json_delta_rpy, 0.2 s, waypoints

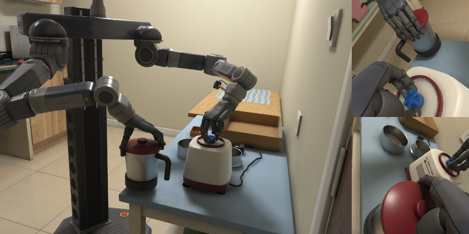R 423 -53 142, 0 0 -100, 9 100 0, 96, tips 15 -10 122, 22 120 114, 4 117 118, -12 116 116, -28 113 96. L 524 179 167, 0 -1 -100, 8 100 -1, 22, tips 14 -29 124, 24 -66 125, 5 -64 124, -10 -43 56, -22 -42 51. Base. Camera 1133 -525 516, -72 63 -29, 65 76 5

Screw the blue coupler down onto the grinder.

{"right": {"position": {"x": -0.5, "y": -0.3, "z": 1.9}, "rotation": {"roll": 0.1, "pitch": -0.1, "yaw": 0.0}, "thumb": {"thumb_x": -1.6, "thumb_y": 39.0, "thumb_z": 1.0}, "index": {"index_x": -3.2, "index_y": -20.5, "index_z": 6.2}, "middle": {"middle_x": 1.6, "middle_y": -19.0, "middle_z": 3.0}, "ring": {"ring_x": 2.7, "ring_y": -10.0, "ring_z": 3.1}, "little": {"little_x": -0.3, "little_y": 1.0, "little_z": -1.2}}, "left": {"position": {"x": -1.4, "y": -0.5, "z": 0.1}, "rotation": {"roll": 0.6, "pitch": 0.2, "yaw": -25.0}, "grip": 0.07, "thumb": {"thumb_x": 4.0, "thumb_y": -25.0, "thumb_z": -9.0}, "index": {"index_x": -1.9, "index_y": 13.8, "index_z": -3.9}, "middle": {"middle_x": 1.1, "middle_y": 9.8, "middle_z": -4.0}, "ring": {"ring_x": -0.2, "ring_y": -0.3, "ring_z": -0.2}, "little": {"little_x": 0.8, "little_y": 0.8, "little_z": 0.9}}, "base": {"forward": -0.1, "left": 0.0, "turn_left": 0.0}}
